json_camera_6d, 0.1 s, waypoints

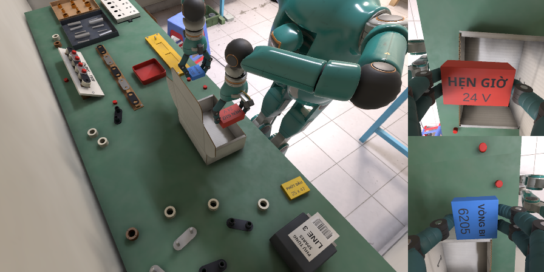R -33 -250 920, -1 57 82, 87 -40 29, 51, tips 0 -35 145, 12 34 147, -12 34 147. L 87 -72 794, 0 57 82, -87 40 -28, 80, tips 0 50 145, 12 -47 147, -12 -47 147. Base. Camera 751, -1 -57 -82
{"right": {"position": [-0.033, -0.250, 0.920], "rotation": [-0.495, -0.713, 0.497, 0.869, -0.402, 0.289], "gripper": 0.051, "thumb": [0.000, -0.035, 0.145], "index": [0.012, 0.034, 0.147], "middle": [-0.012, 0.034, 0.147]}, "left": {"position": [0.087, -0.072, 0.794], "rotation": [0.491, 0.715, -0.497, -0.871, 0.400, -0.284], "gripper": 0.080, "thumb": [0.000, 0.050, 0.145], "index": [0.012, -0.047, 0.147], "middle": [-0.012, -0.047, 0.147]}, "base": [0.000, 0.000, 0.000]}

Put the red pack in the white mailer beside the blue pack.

{"right": {"position": [-0.032, -0.250, 0.920], "rotation": [-0.495, -0.713, 0.497, 0.869, -0.402, 0.289], "gripper": 0.037, "thumb": [0.000, -0.026, 0.144], "index": [0.012, 0.026, 0.146], "middle": [-0.012, 0.025, 0.145]}, "left": {"position": [0.086, -0.073, 0.793], "rotation": [0.483, 0.719, -0.499, -0.875, 0.394, -0.280], "gripper": 0.065, "thumb": [0.000, 0.039, 0.145], "index": [0.012, -0.037, 0.146], "middle": [-0.012, -0.039, 0.147]}, "base": [-0.001, 0.040, -0.005]}
